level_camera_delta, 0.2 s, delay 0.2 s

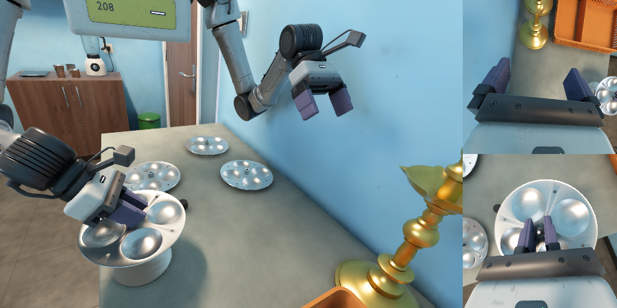R -155 311 308, 69 71 15, 21 0 -98, 17. L 215 122 450, 33 70 -64, -89 0 -46, 94. Camera 448, 4 48 88, 100 -9 0

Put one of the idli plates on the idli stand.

R500558500500500500483 L500500500
